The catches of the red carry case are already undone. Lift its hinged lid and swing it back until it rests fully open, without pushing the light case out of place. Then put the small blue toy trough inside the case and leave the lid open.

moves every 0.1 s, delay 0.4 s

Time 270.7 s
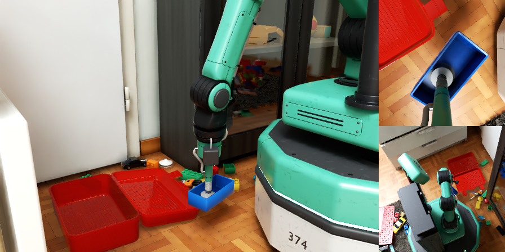C520 R513614437501599513600498504000e550475436

R464501505500480500500
R464500505501480500500
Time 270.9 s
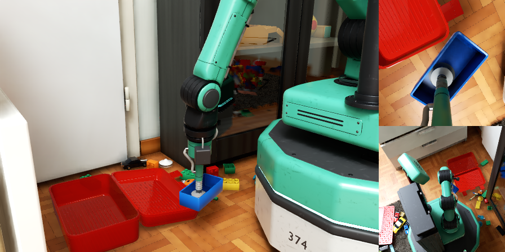C520 R506614438500599513599498517000e548477437

R464500505501480501500
R464501505501480501500
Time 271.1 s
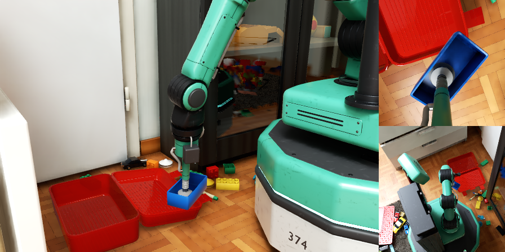C520 R500614439498599513596498527000e546479438

R464501505500480501500
R464500505500480501500
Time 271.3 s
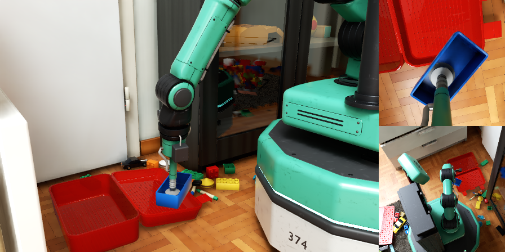C520 R490614441496599512590498544000e543481439

R464500505501480501500
R464500505501480500500
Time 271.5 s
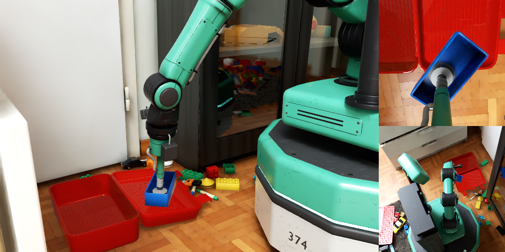C520 R484614441495599512584498554000e540484440

R464501505501480500500
R465506505500480501500
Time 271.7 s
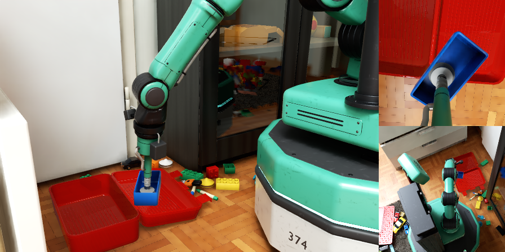C520 R475614443493599510573498568000e538488441

R469514505500482501500
R478530503500489501500
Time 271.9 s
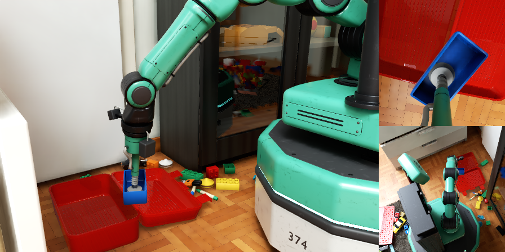C520 R467614444491599510562498578000e535492443

R488544502501496501500
R497546501
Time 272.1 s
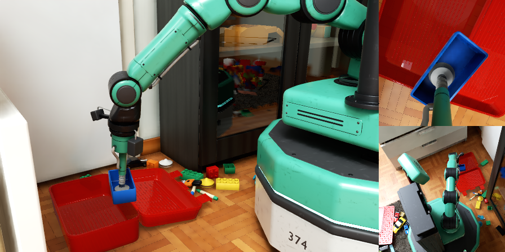C520 R459614445490599508550498586000e533497444

R501537501
R502526500500500501500
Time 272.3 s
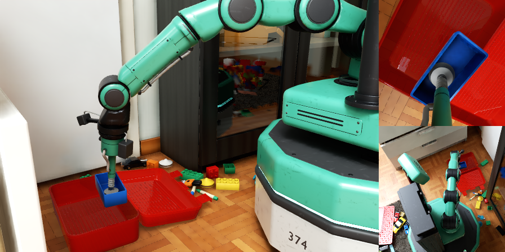C520 R454616446490599507542498591000e530504445

R503519500500500500530
R503509500
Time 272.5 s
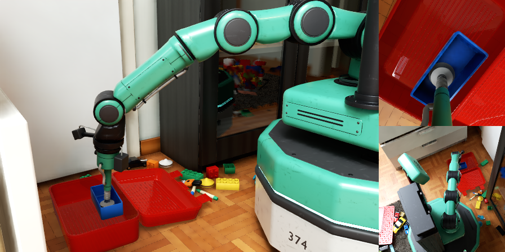C520 R450628446490599507538498592000e528516446

R503502500500500501500
R504500500
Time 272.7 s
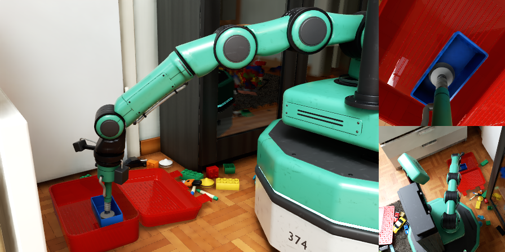C520 R450635446489599507538498592000e528524446

hold
hold
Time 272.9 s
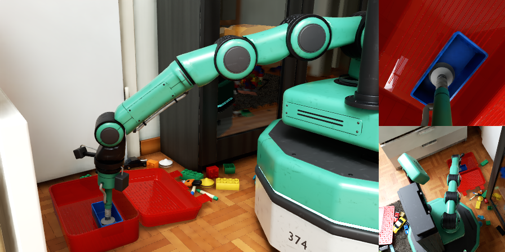C520 R450638446490599506538498593000e528530446

R504479500
R503459500
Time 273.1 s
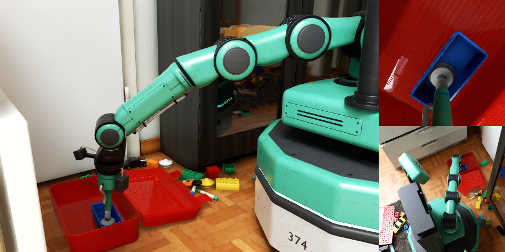C520 R450639446489599506538498593040e528530446

R500445500
R503449500
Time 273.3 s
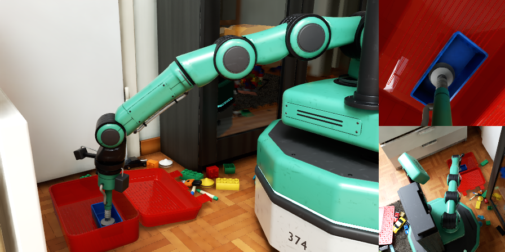C520 R450639446489599506538498593040e528530446

R504448500
R505448500
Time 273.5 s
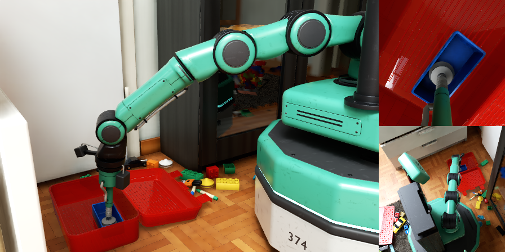C520 R451637446490599506538498593040e528526446

R507449500
R507453500
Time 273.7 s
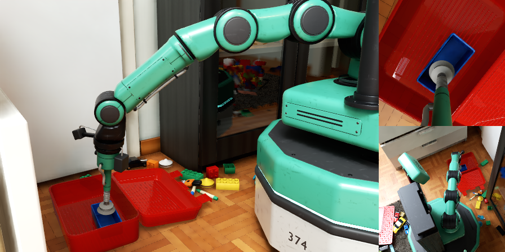C520 R450623446488599506538499593040e528515446

R505470500
R503488500
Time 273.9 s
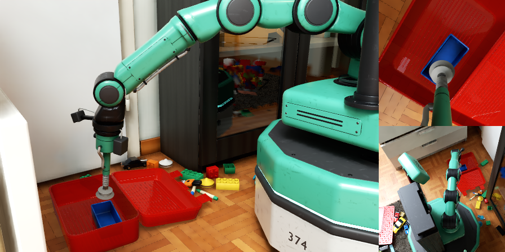C520 R451612446488599506538499593040e529506446

hold
R501500500
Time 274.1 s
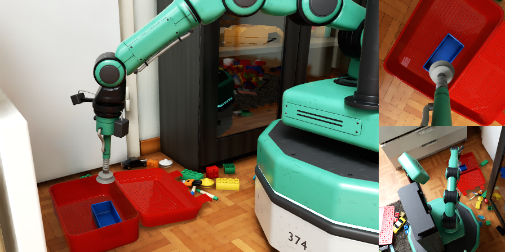C520 R452601446488599506538499593040e532497446

hold
hold
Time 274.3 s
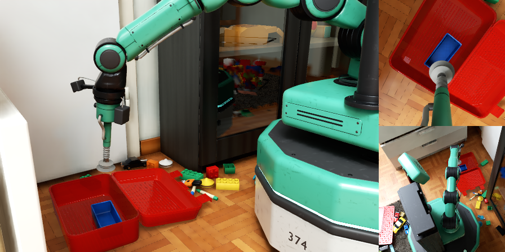C520 R452596446489599506538499593040e534491446

hold
hold
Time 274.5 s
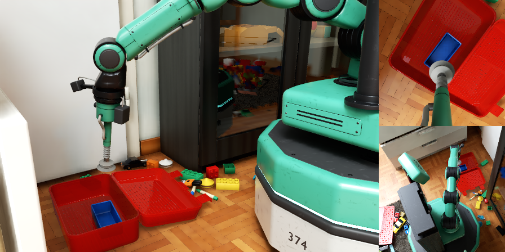C520 R452596446489599506538498593040e534491446

hold
hold
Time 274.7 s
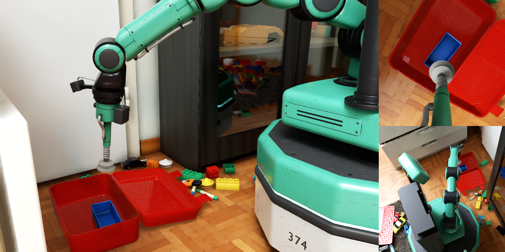C520 R452596446489599506538498593040e534492446

hold
hold
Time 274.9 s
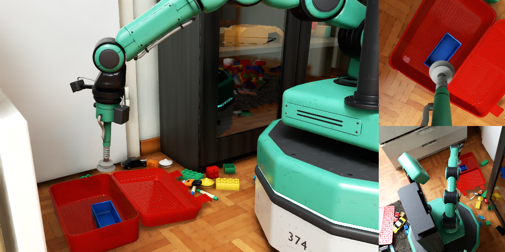C520 R452596446489599506538498593040e534492446

hold
hold
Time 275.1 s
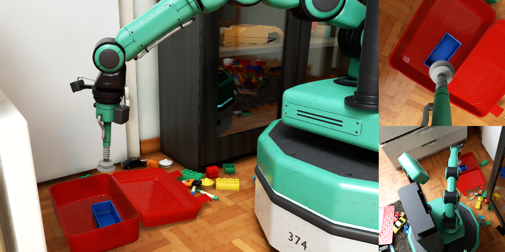C520 R452596446489599506538498593040e534492446

hold
hold
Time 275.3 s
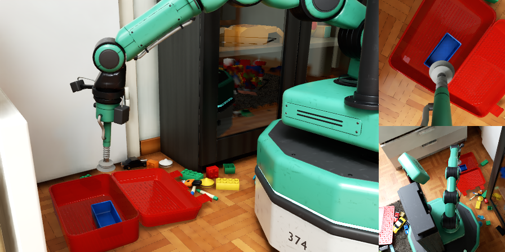C520 R452596446489599506538498593040e534492446

done
